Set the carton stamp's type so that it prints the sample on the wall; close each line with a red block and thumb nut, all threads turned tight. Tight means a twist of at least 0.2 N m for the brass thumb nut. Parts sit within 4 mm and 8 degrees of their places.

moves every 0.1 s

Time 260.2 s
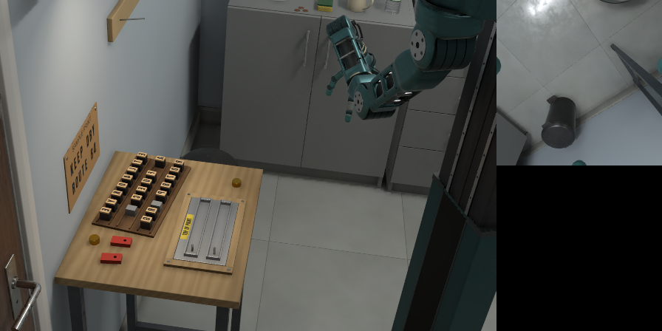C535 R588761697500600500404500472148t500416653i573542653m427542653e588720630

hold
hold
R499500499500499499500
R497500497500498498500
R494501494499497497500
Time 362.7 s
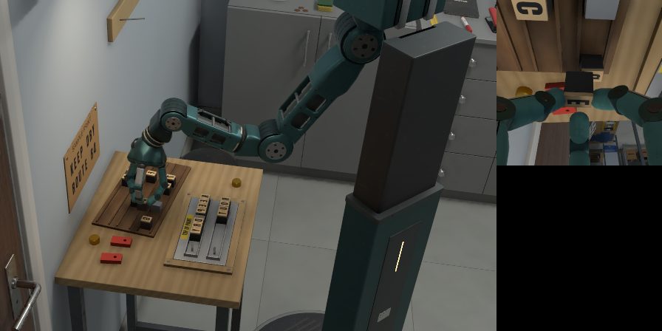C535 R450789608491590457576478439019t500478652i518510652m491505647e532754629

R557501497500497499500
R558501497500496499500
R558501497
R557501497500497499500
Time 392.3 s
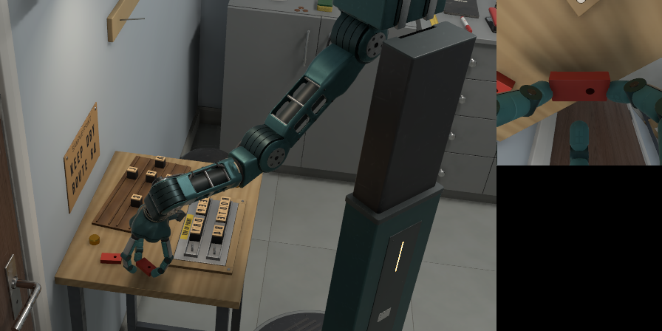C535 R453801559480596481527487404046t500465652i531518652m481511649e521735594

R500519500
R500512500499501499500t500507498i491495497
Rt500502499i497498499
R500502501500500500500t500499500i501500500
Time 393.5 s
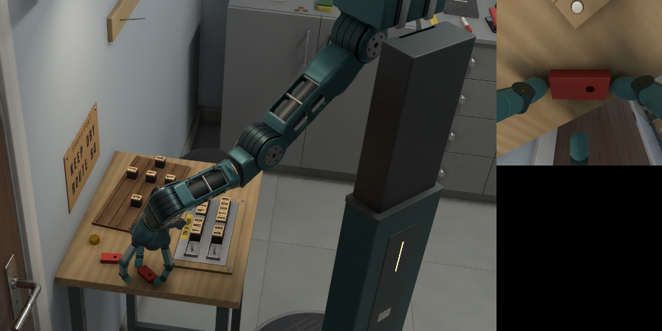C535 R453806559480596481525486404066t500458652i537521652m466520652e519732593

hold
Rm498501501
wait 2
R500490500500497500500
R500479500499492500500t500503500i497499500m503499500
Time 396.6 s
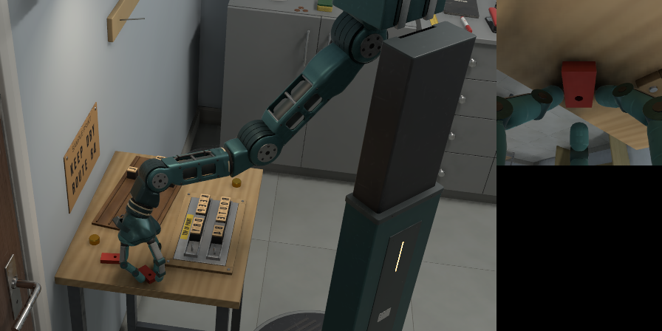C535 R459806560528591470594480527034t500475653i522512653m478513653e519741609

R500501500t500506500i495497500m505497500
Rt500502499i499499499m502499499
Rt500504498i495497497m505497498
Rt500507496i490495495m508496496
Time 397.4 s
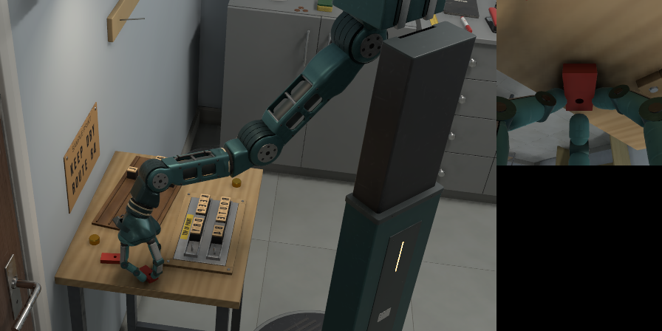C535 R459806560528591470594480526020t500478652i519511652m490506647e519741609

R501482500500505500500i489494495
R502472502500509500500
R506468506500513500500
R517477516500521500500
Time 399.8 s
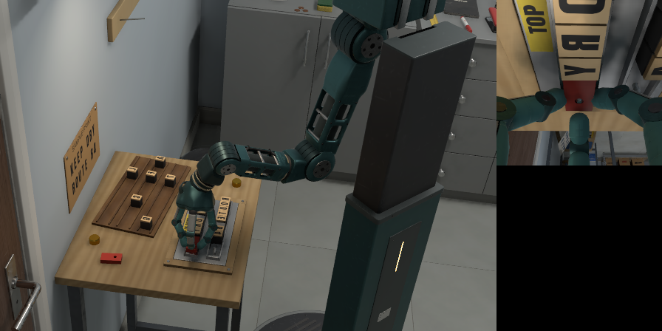C535 R481802583496591460581480446020t500478652i519511652m490506647e555762625

R500502500t500499500i501500500
Ri502501500m499501500
Rt500499499i503502500m498501500
Rt500498500i504502501m497502501
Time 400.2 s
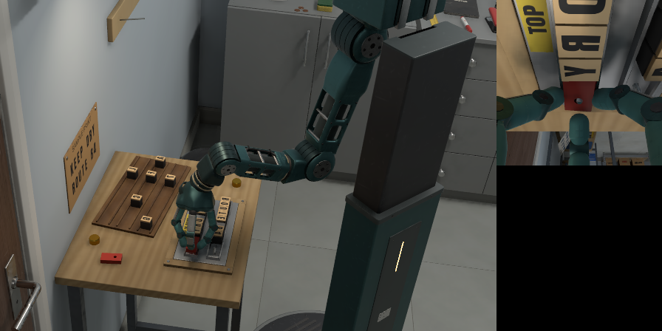C535 R481802583496591460581480446022t500476652i519511651m490506647e555762625

Rt500497499i505503501m496502500
Rt500497500i506503502
Rt500499500i507504502m498501500
Ri507504502
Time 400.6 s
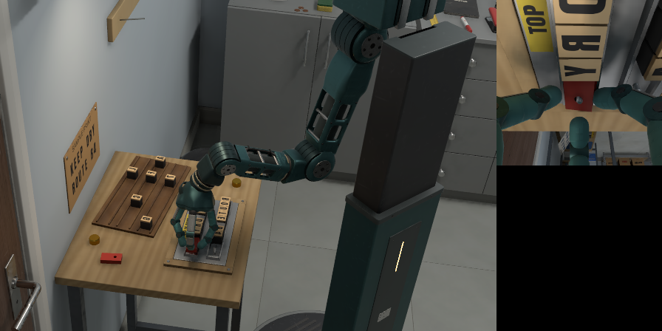C535 R481802583496591460581480446028t500473652i520512651m486508647e555762625

Ri507504502
Ri507504502
Ri507504503
Ri508504503
hold
R501501501i508505503
R501495501
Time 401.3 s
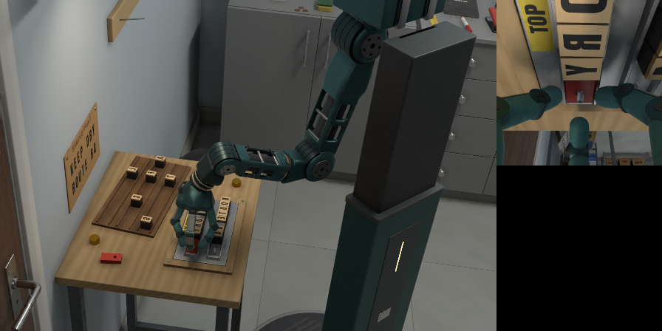C535 R481802583496591460581480446030t500473652i523514652m486508648e555762625

R501486500i506503502m498501501
R500475499t500499500i498499499m494503503
R500469500i495497499m492505504
R500466500m492504504
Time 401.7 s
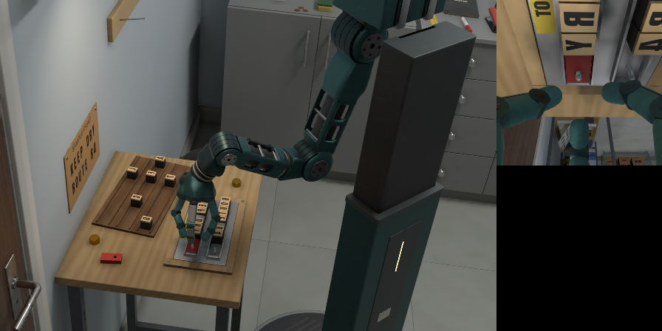C535 R482795583496591460581480445036t500473652i528516653m483510649e553762624

R500468500
R500476500m497502501
R500484500
hold
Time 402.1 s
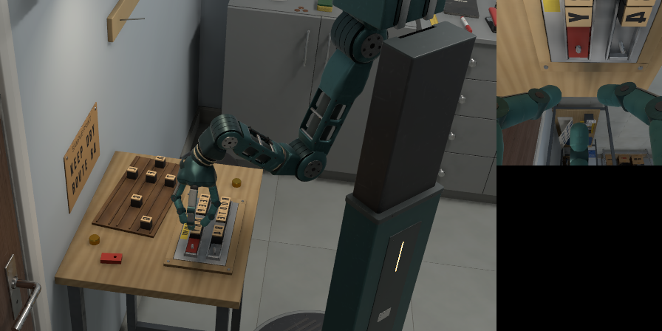C535 R482782583496591460581480445038t500472652i524514653m477513652e549761622

R500497500
R500500500
hold
hold
R500505500e500506500
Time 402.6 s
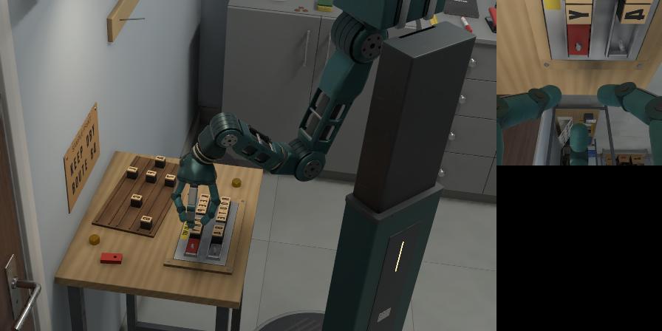C535 R482782583496591460581480445038t500472652i524514653m476514652e548760621

R500514500e500514500
R500521500e500520500
R500521500e500522500
R500517500e499519500
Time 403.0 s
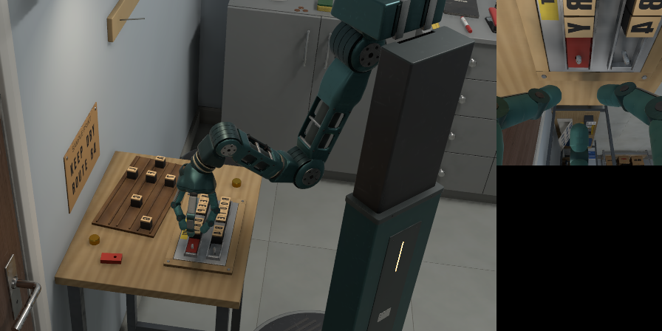C535 R482789583496591460581480445038t500472652i524514653m476514652e549768622

R500510500e499512500
hold
R500500500
hold
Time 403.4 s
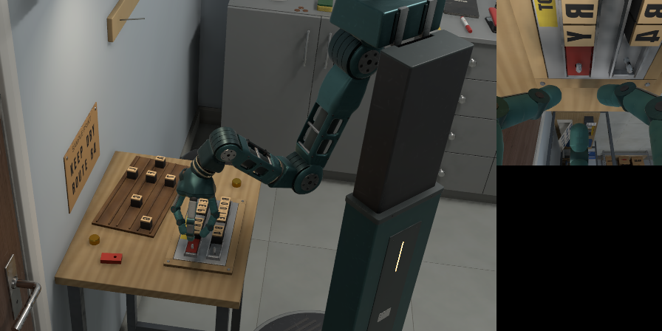C535 R481792583496591460581480446038t500472652i524514653m476514652e548771621

hold
R495500499t500498500i501501499m498501500
R488500497501499500500t500493500i506504499m494504500
R476501493502498500500t500487500i511506500m489506500
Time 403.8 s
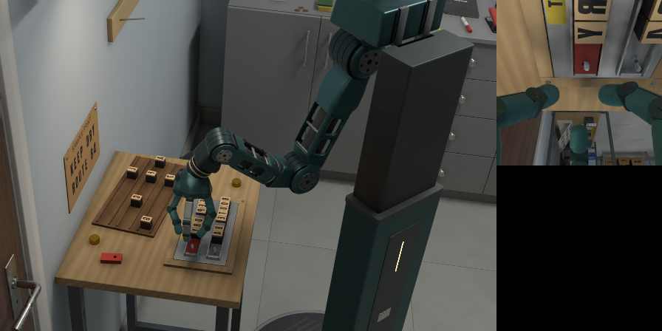C535 R478792582496592460582480446045t500469652i527515652m473515652e546770621

R466501490503497500500t500488500i511506500m489506500
R457501488504497500500
R451501487504497500500
R449501487504497500500
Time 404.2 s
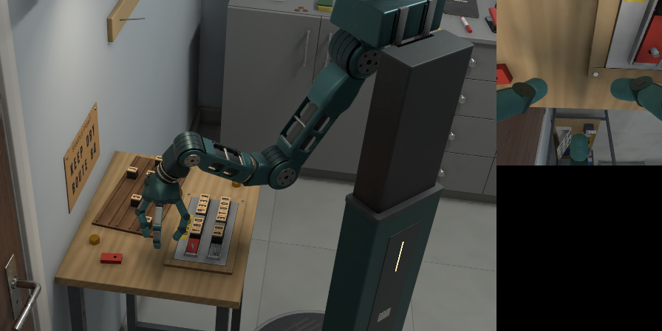C535 R460792577499594465584482449066t500459652i536521652m464521652e532763615

R449501487504497501500
R448501486504497501500
R450502486504497501500
R459507489503497501500
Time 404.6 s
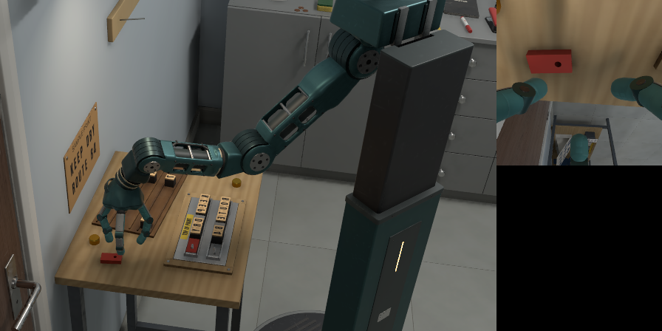C535 R439793572501596471587485452066t500458652i536521652m464521652e515747608

R470514492503498501500
R484518496
R495517498
R500512500
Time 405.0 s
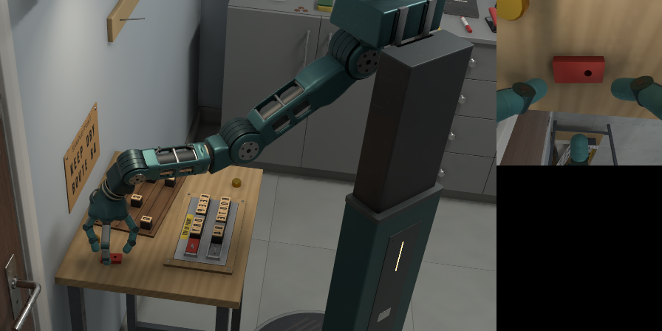C535 R433800570501596473587486453066t500458652i536521652m464521652e508737605

hold
hold
hold
R500505500
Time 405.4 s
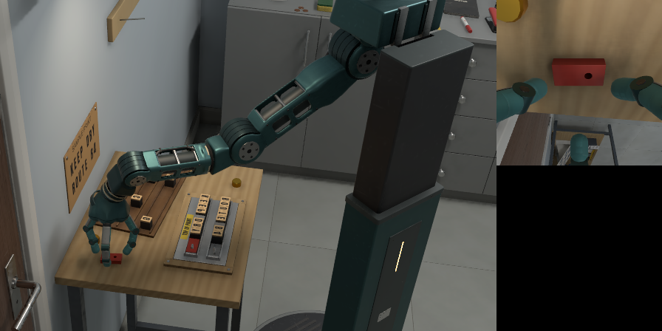C535 R433801570501596473587486453066t500458652i536521652m464521652e508738605

R500510500
R500512500
R500511500t500502500i498499500m502499500
R500508500t500504500i496498500m504498500
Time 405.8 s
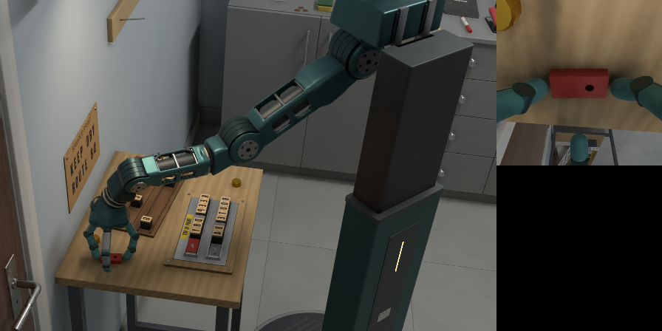C535 R433806570501596473587486453065t500459652i535520652m464521652e507737604

R500504500
Rt500504500i496498500m504498500
R500501500t500504500i496498500m504498500
Rt500499500i500500501m501499500
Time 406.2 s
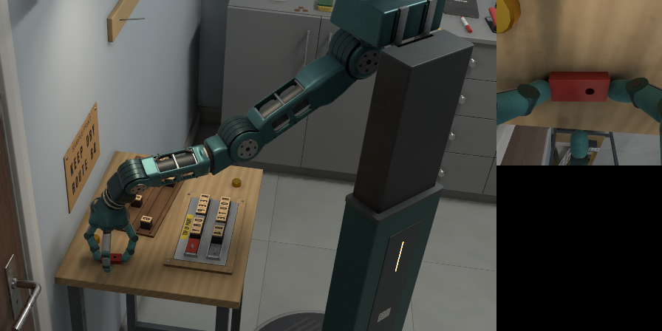C535 R432806570500596473587486453057t500463652i532519652m468518652e507736604

Rt500502500i496498499m504498499
Rt500506499i491495498m507496498
Rt500509498i489494497m510494497
R501499500
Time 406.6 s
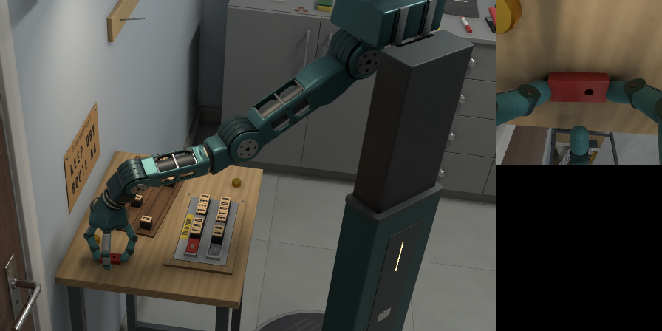C535 R432806570500596473587487453050t500463652i530518652m476514650e507736604

R501491500499503500500t500511498i489493497m507496498
R501480499499506500500
R503470498500509500500
R508466496500513500500i488493496m501500500
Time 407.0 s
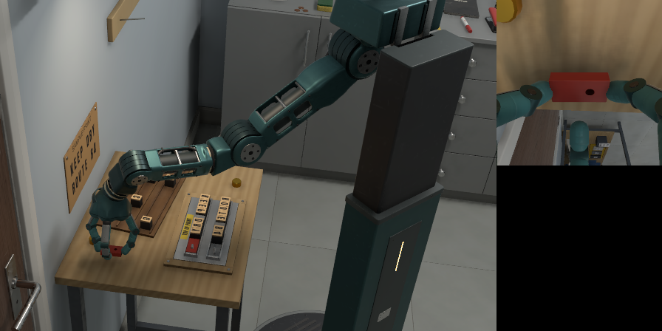C535 R433799570498596472583486447045t500464653i531518652m481511649e509739604

R521477489500523500500
R534491483500533500500
R541499479501537499500t500508498i489494497m499501501
R540502479501536499500m498501501
